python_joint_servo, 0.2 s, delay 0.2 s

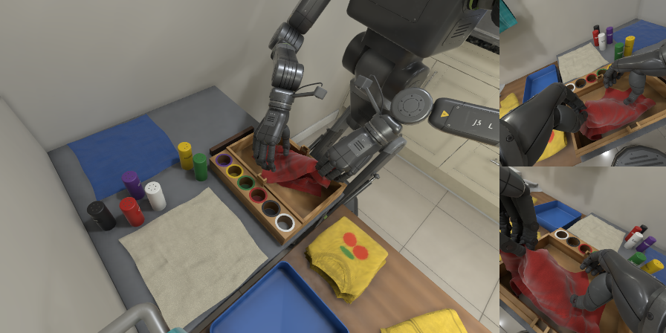R joints 27 9 -52 95 21 -63 40, 415 94 70, -13 31 -94, 93 37 -1, 57, tips 15 11 124, 21 83 125, 4 83 125, -13 84 122, -28 86 110. L joints 50 66 -84 132 24 -59 97, 357 193 124, -1 -31 -95, -98 -17 7, 0, tips 15 -47 121, 17 -59 126, 4 -54 124, -12 -51 122, -28 -53 109. Torso joints 397. Base. Camera 755 425 608, -37 -50 -78, -86 50 8
right.servo_j([0.471, 0.155, -0.912, 1.655, 0.368, -1.106, 0.703])
right.gripper.move(0.057)
right.move_thumb(0.015, 0.011, 0.124)
right.move_index(0.021, 0.083, 0.125)
right.move_middle(0.004, 0.083, 0.125)
right.move_ring(-0.013, 0.084, 0.122)
right.move_little(-0.028, 0.086, 0.110)
left.servo_j([0.875, 1.156, -1.458, 2.298, 0.413, -1.036, 1.691])
left.gripper.move(0.000)
left.move_thumb(0.015, -0.047, 0.121)
left.move_index(0.017, -0.059, 0.126)
left.move_middle(0.004, -0.054, 0.124)
left.move_ring(-0.012, -0.051, 0.122)
left.move_little(-0.028, -0.053, 0.109)
torso.move(0.397)
base.move(0.000, 0.000, 0.000)

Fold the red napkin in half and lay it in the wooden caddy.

right.move_index(0.021, 0.082, 0.125)
right.move_middle(0.004, 0.082, 0.125)
right.move_ring(-0.013, 0.083, 0.122)
right.move_little(-0.027, 0.085, 0.110)
left.move_thumb(0.019, -0.068, 0.109)
left.move_index(0.020, -0.039, 0.117)
left.move_middle(0.005, -0.048, 0.122)
left.move_ring(-0.012, -0.052, 0.122)
